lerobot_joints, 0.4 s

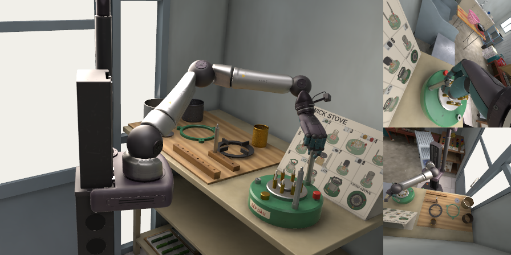R joints -42 60 -77 70 25 71 64, 636 -47 194, 1 1 -100, 13 -99 -1, 4, tips 15 33 124, 16 59 125, 7 45 63, -10 42 57, -22 41 51. Torso joints 615. Base. Camera -98 -1204 776, 23 90 -37, 97 -22 6
{"j1.pos": -41.9, "j2.pos": 59.8, "j3.pos": -76.7, "j4.pos": 70.1, "j5.pos": 25.4, "j6.pos": 70.9, "j7.pos": 64.4, "grip.pos": 4, "thumb_x.pos": 15.0, "thumb_y.pos": 33.0, "thumb_z.pos": 124.0, "index_x.pos": 16.1, "index_y.pos": 59.5, "index_z.pos": 124.9, "middle_x.pos": 6.6, "middle_y.pos": 44.8, "middle_z.pos": 63.2, "ring_x.pos": -10.3, "ring_y.pos": 42.0, "ring_z.pos": 56.7, "little_x.pos": -21.7, "little_y.pos": 41.5, "little_z.pos": 51.3, "t1.pos": 615.1, "forward.pos": 0.0, "left.pos": 0.0, "turn_left.pos": 0.0}

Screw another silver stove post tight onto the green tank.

{"j1.pos": -31.6, "j2.pos": 67.1, "j3.pos": -77.8, "j4.pos": 51.0, "j5.pos": 27.7, "j6.pos": 97.9, "j7.pos": 91.6, "grip.pos": 0, "thumb_x.pos": 17.7, "thumb_y.pos": 53.6, "thumb_z.pos": 116.4, "index_x.pos": 18.6, "index_y.pos": 40.6, "index_z.pos": 117.2, "middle_x.pos": 6.5, "middle_y.pos": 44.9, "middle_z.pos": 63.2, "ring_x.pos": -10.6, "ring_y.pos": 42.2, "ring_z.pos": 56.5, "little_x.pos": -21.0, "little_y.pos": 40.7, "little_z.pos": 51.9, "t1.pos": 615.3, "forward.pos": -0.1, "left.pos": -0.1, "turn_left.pos": 0.0}
